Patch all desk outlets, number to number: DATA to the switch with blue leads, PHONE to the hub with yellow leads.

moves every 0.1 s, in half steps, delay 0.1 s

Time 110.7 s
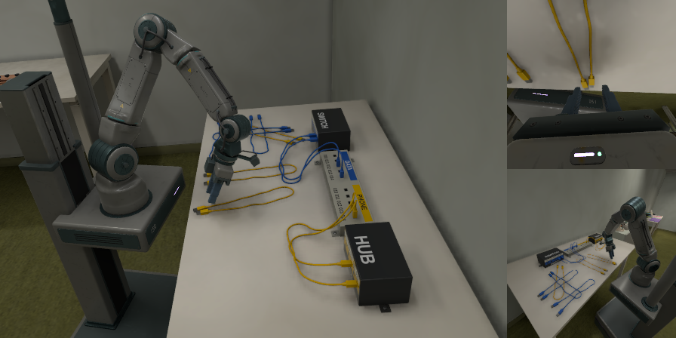C532 R454691512460591492519500402040e426580560

R487540497500510500500
R489538496502508499500
R492532496
R497526500500502500500
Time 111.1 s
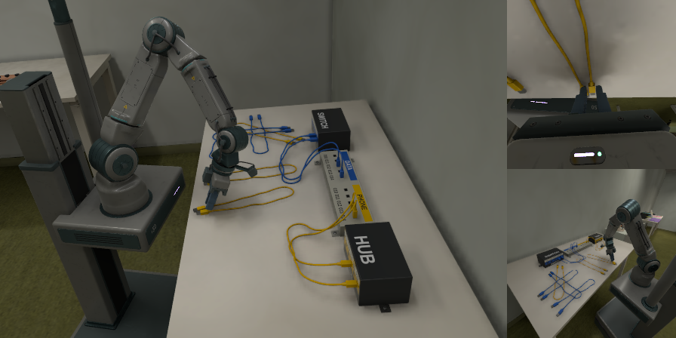C532 R451699511460591495513500401017e431583560

R500520500
R500512500
hold
R500500500499500498540
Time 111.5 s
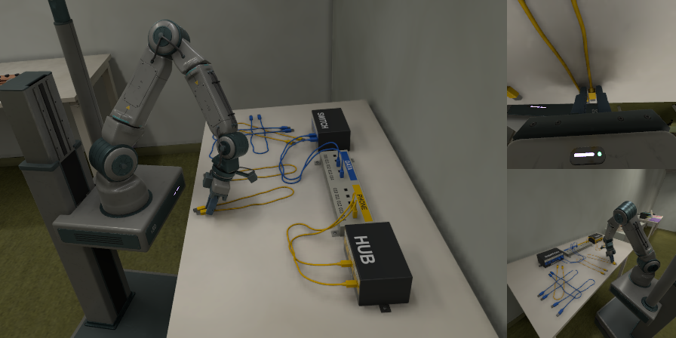C532 R451702511459591495512500401017e434585560

R500500500499500498540
R500500500500500500540
hold
hold
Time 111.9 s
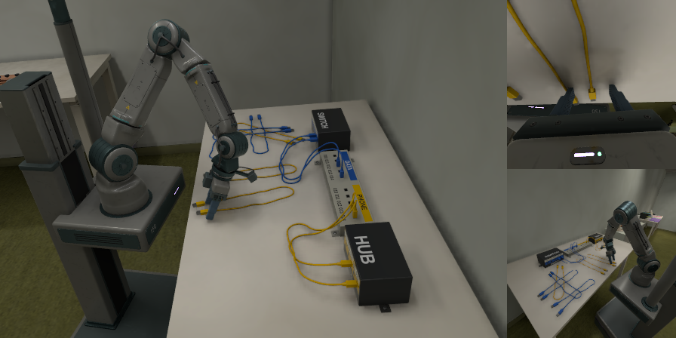C532 R451702511460591495512500401066e434585561

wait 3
R497500500500500500460
R489502499500500500460
R480504498500500500460
R485502497
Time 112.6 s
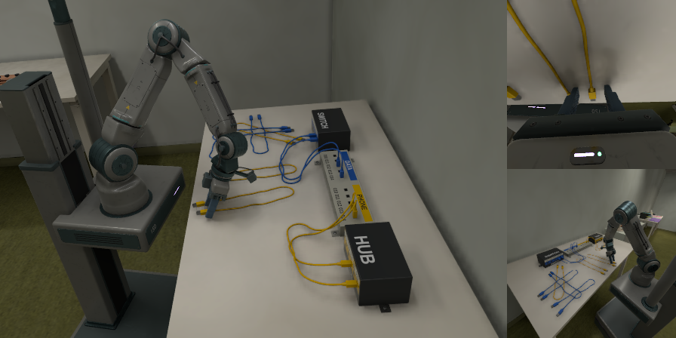C532 R450703511460591495512500401032e434585561

R494500499
hold
R500500500
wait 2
R500500500500500500477
